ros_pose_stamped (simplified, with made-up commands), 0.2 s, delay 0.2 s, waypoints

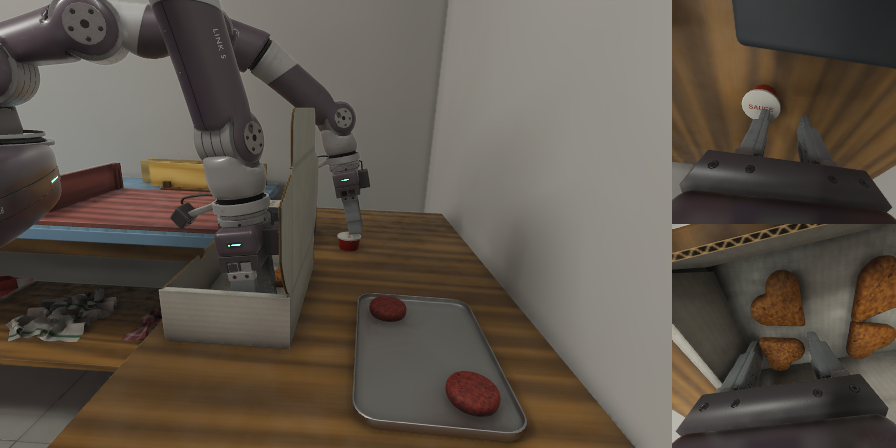R 401 -93 21, 12 -6 -99, 42 91 0, 64. L 651 148 42, 20 -11 -97, 43 90 -2, 41. Base. Camera 326 -541 284, 36 88 -30, 93 -36 4
right_pose: {position: {x: 0.4012, y: -0.0925, z: 0.0210}, orientation: {x: 0.215, y: 0.974, z: -0.015, w: 0.067}}
right_gripper: {position: 0.0636}
left_pose: {position: {x: 0.6506, y: 0.1480, z: 0.0420}, orientation: {x: 0.216, y: 0.970, z: -0.033, w: 0.110}}
left_gripper: {position: 0.0406}
base: {forward: 0.0000, left: 0.0000, turn_left: 0.000}

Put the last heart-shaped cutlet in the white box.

right_pose: {position: {x: 0.4023, y: -0.0927, z: 0.0350}, orientation: {x: 0.219, y: 0.973, z: -0.015, w: 0.068}}
left_pose: {position: {x: 0.6496, y: 0.1498, z: 0.0407}, orientation: {x: 0.214, y: 0.970, z: -0.023, w: 0.108}}
left_gripper: {position: 0.0419}
base: {forward: -0.0001, left: 0.0002, turn_left: 0.001}
